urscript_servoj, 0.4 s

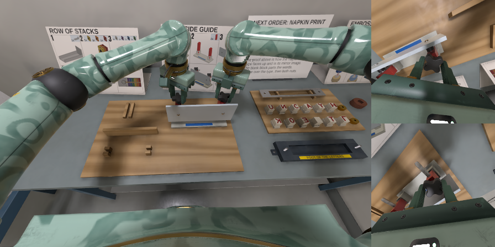R joints 100 33 -102 90 123 -97 114, 516 -165 1002, 0 0 -100, -48 -88 0, 41. L joints 84 8 -76 75 117 -122 -110, 515 14 1005, 0 1 -100, 60 80 1, 41. Torso joints 360. Base. Camera 130 -2 1385, 57 -2 -82, -3 -100 0
servoj([1.7527, 0.5710, -1.7785, 1.5706, 2.1507, -1.6858, 1.9970]) # right
rq_move(160) # right
servoj([1.4631, 0.1408, -1.3347, 1.3049, 2.0425, -2.1311, -1.9244]) # left
rq_move(160) # left
set_torso([0.360])
set_base([0.000, 0.000, 0.0000])

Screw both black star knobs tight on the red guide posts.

servoj([1.8187, 0.5539, -1.8846, 1.5660, 2.1769, -1.5932, 2.5658]) # right
rq_move(180) # right
servoj([1.4017, 0.1156, -1.2370, 1.2920, 2.0199, -2.2393, -2.5346]) # left
rq_move(180) # left
